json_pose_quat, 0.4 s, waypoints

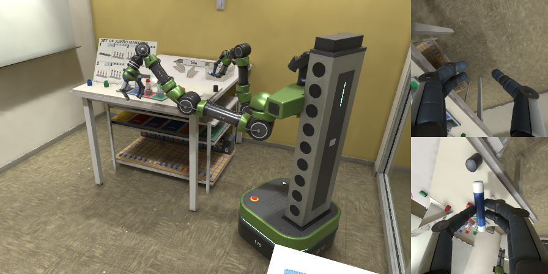R 597 93 898, 44 32 -84, -90 20 -39, 12, tips 0 -14 145, 12 16 146, -12 15 146. L 593 639 866, 0 0 -100, 2 100 0, 44, tips 0 31 145, 12 -30 146, -12 -30 146. Base. Camera -882 1322 1437, 70 -55 -45, -61 -79 2
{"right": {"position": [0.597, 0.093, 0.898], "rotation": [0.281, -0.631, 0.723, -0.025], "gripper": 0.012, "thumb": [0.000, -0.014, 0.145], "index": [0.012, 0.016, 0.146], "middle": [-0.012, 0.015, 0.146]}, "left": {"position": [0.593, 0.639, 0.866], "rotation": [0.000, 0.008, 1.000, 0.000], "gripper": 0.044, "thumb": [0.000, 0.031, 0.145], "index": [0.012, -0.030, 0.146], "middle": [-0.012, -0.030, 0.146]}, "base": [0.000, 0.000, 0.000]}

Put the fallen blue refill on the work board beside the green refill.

{"right": {"position": [0.555, 0.202, 0.908], "rotation": [0.201, -0.708, 0.677, -0.003], "gripper": 0.000, "thumb": [0.000, -0.007, 0.143], "index": [0.012, 0.010, 0.144], "middle": [-0.012, 0.008, 0.144]}, "left": {"position": [0.592, 0.640, 0.866], "gripper": 0.043, "index": [0.012, -0.029, 0.146]}, "base": [-0.001, 0.000, 0.000]}
